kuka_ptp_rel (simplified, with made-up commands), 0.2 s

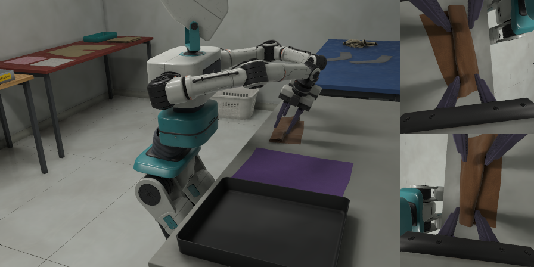R joints 102 -16 -109 50 -47 89 -25, 396 126 47, -36 3 -93, 93 -7 -37, 45. L joints 93 48 -93 92 106 -106 -49, 410 270 48, -36 3 -93, -93 7 36, 44. Torso joints 304. Base. Camera 638 -1414 661, -34 86 -38, 94 35 -4

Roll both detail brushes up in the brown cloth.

R: PTP_REL {A1 2.89, A2 0.71, A3 -1.11, A4 2.59, A5 -2.99, A6 -3.35, A7 1.00}
L: PTP_REL {A1 0.61, A2 0.63, A3 1.43, A4 1.32, A5 -3.73, A6 3.05, A7 0.12}
SET_torso({t1 2.4})
